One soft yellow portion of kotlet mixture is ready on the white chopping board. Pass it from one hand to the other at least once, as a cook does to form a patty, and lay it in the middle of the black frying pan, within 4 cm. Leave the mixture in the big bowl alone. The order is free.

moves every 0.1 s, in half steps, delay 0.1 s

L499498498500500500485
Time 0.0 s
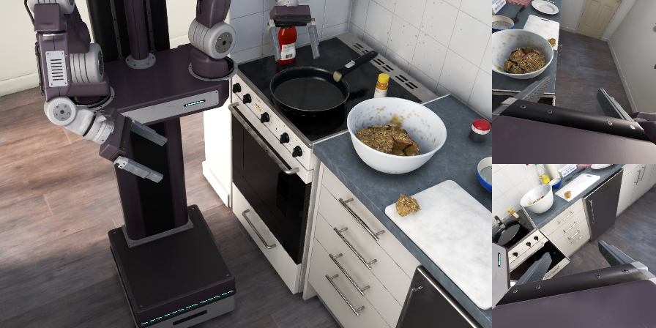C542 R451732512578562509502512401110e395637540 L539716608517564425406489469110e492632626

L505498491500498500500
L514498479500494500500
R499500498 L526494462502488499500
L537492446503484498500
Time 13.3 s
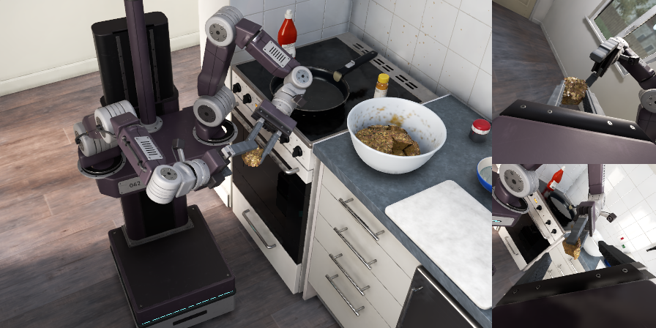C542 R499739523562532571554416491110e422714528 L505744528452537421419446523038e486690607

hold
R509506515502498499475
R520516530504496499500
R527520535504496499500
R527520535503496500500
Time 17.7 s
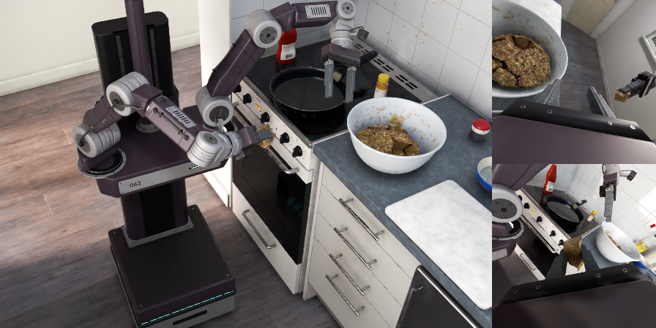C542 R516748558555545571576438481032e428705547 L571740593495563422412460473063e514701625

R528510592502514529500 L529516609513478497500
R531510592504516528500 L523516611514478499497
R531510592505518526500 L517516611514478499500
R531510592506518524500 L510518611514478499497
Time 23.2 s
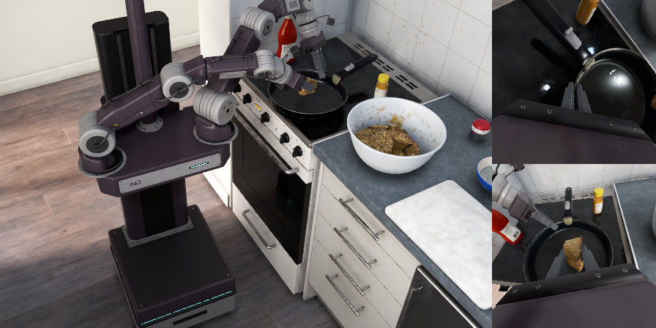C542 R552760639556563554570500428032e452724587 L571779678533587464454481413004e509711653

L490496457
L492496466
L495496474
L497496482
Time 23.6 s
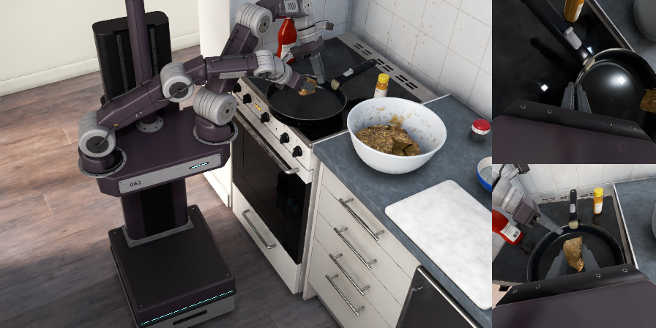C542 R552760638556563554570500428032e452724587 L570779671533587464454481413004e506706647

hold
hold
hold
R498516504500498500500
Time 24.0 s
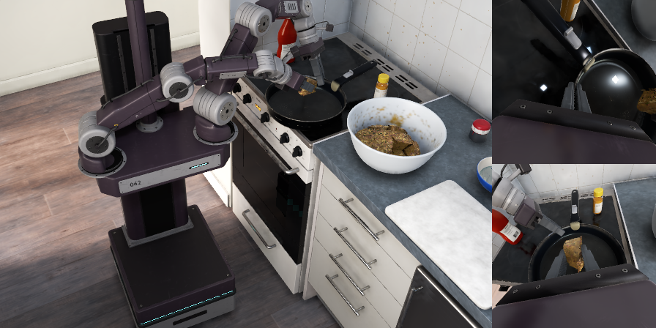C542 R552760638556563554570500428032e452724587 L570779669533587463454481413004e506705646

R501538512
R506566518501498502500
R507582522501496502500
R505574516
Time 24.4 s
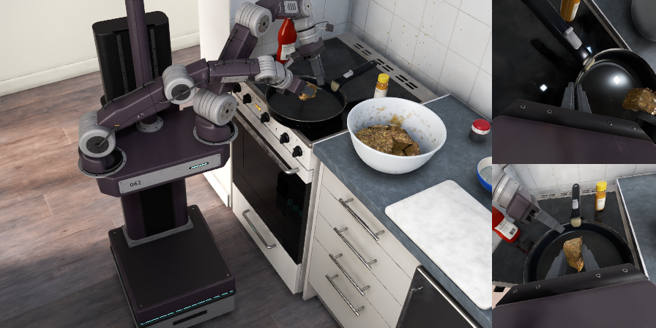C542 R553768641555563555571500429032e454728588 L570779669533587463454481413004e506705646

R502550506
R500530500
R499518498500500500524
R498508497
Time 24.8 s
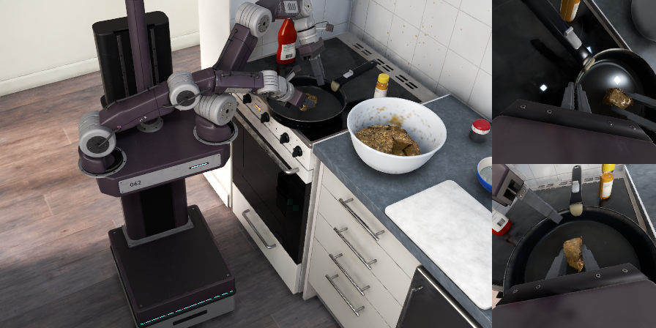C542 R555781644554563555572500430032e456733589 L570779669533587463454481413004e506705646

R498502497
hold
R496496495500500500519
R491484492
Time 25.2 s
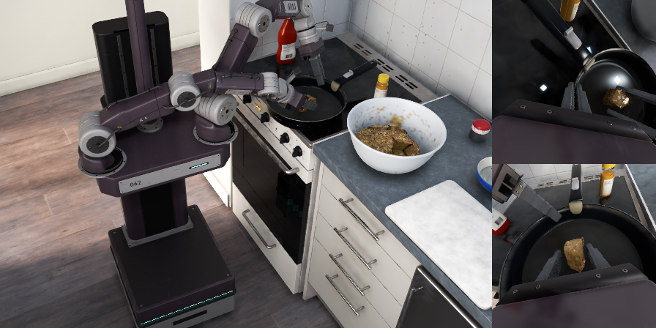C542 R555782644554564555572500430056e456734590 L570779669533587463454481413004e506705646

R487468487
R483448481
R476434476
R471422469
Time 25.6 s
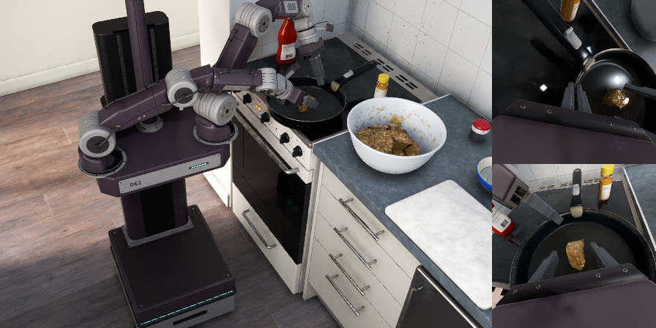C542 R553776642554564555572500430075e454729588 L570779669533587463454481413004e506705646

R468420469
R475434474
R483456481
R491478489500500500500
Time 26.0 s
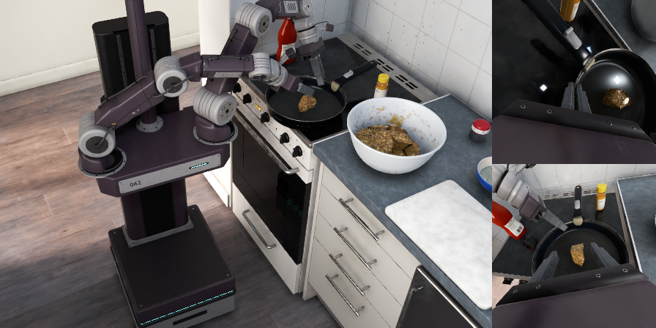C542 R547760637554563555571500430075e448718585 L570779669533587463454481413004e506705646

hold
hold
L501496504
L501496512
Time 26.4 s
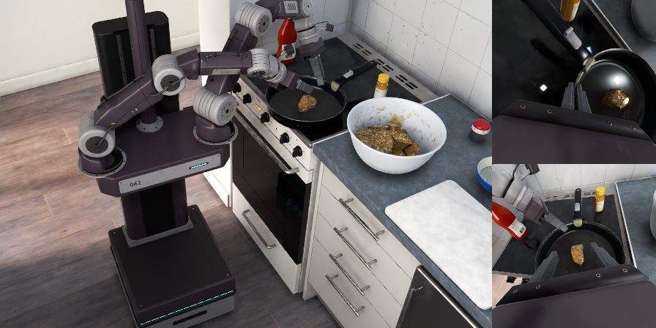C542 R547758636554564555571500430075e447717584 L570779669533587463454481413004e506705646

L504496525
L507496535
L509496544
R497498500 L511496550
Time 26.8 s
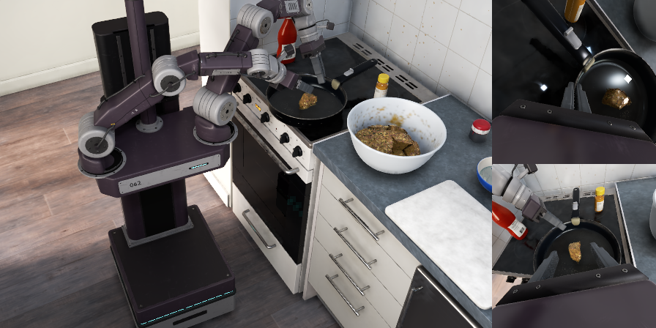C542 R547758635554564555571500430075e447717584 L571779673533587463454480414004e508709650

L508496547
L508496540
L505496529
L503496520500500500526
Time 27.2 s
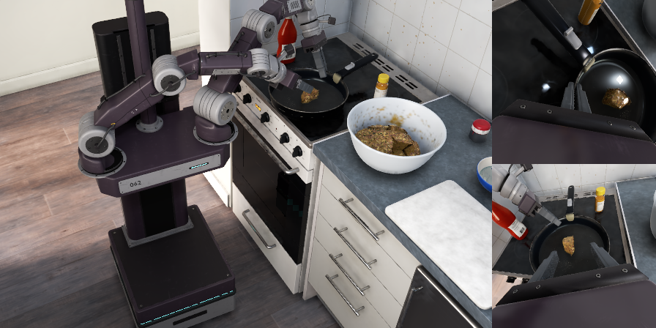C542 R547757636554564555571500430075e447717584 L573779682533587463454481413004e511717657

hold
L498496501
hold
L499498496500500500515
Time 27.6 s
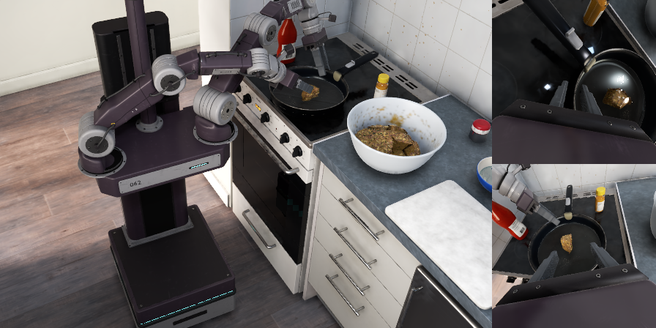C542 R546757636554564555571500430075e447717584 L573779686533587463454481413030e512720659

hold
L499496498502500499500
L494482502504500495500
L488464504507500492500
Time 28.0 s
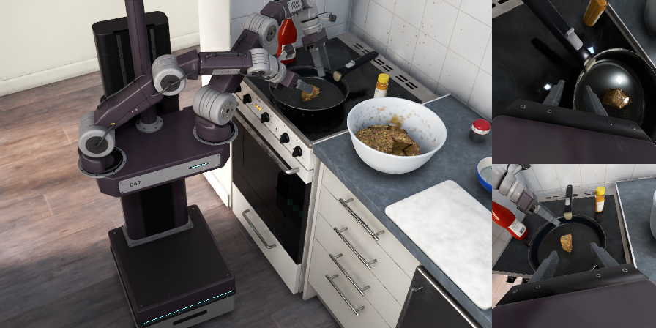C542 R547757636554564555571500430075e447717584 L573778685533587463454481413045e512720659

L482438503510500487500
L478422501514500482500
L479430499513500485500
L485450497510500487500
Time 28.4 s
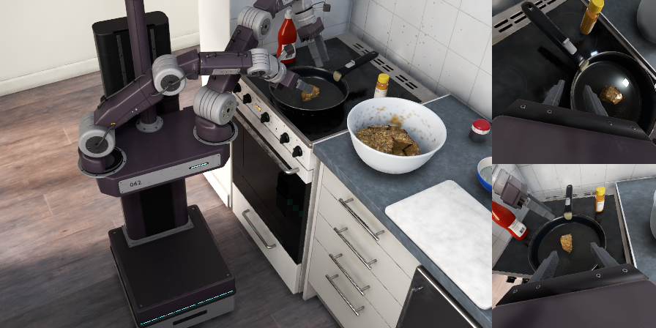C542 R547757636554564555571500430075e447717584 L570767687541586470453492412045e506711655

L493476498505500494500
L498492497
hold
hold
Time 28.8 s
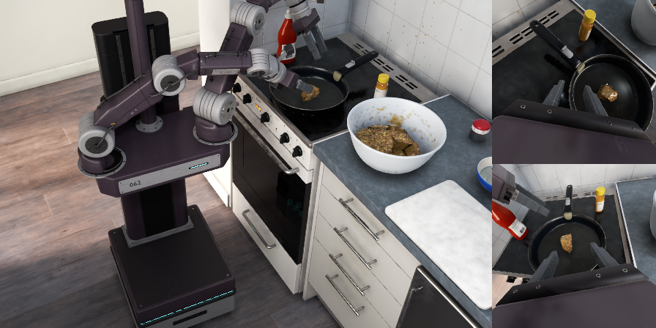C542 R546757636554564555571500430075e447717584 L568760687546585474452499412045e502706651

hold
hold
L499498496
L501498494
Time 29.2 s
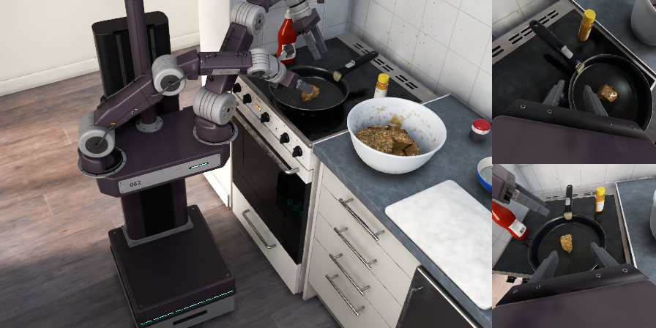C542 R546757636554564555571500430075e447717584 L568760687546585473452498412045e502706651

hold
hold
L498498497
hold
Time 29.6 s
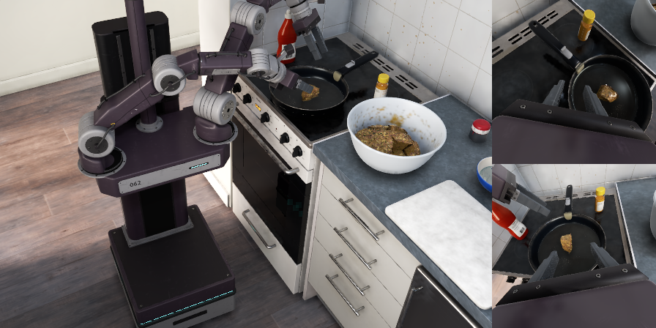C542 R546757636554564555571500430075e447717584 L569760686546585473452498412045e502706651

hold
hold
hold
hold
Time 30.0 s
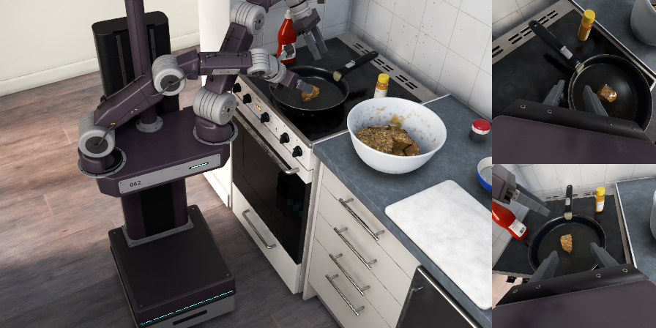C542 R546757636554564555571500430075e447717584 L569760686546585473452498412045e502706651

hold
hold
hold
hold
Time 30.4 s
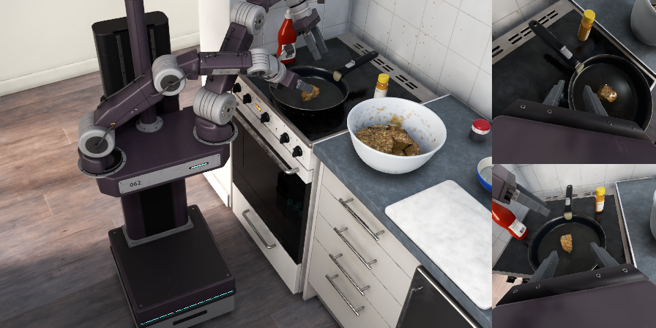C542 R546757636554564555571500430075e447717584 L569760686546585473452498412045e502706651

hold
hold
hold
hold
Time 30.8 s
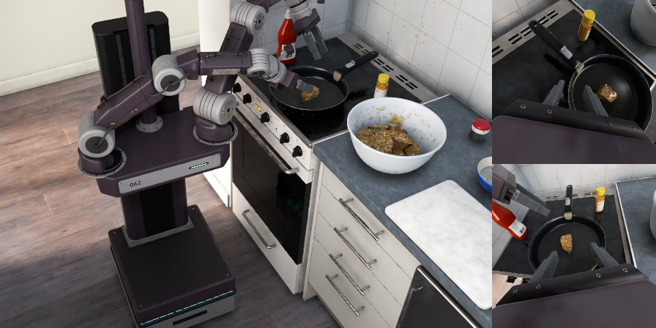C542 R546757636554564555571500430075e447717584 L569760686546585473452498412045e502706651

hold
hold
hold
hold
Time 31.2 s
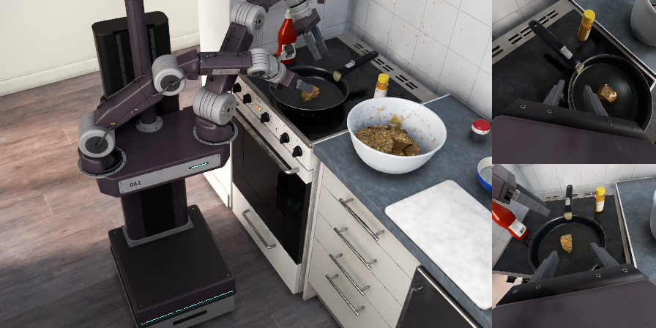C542 R546757636554564555571500430075e447717584 L569760686546585473452498412045e502706651

done
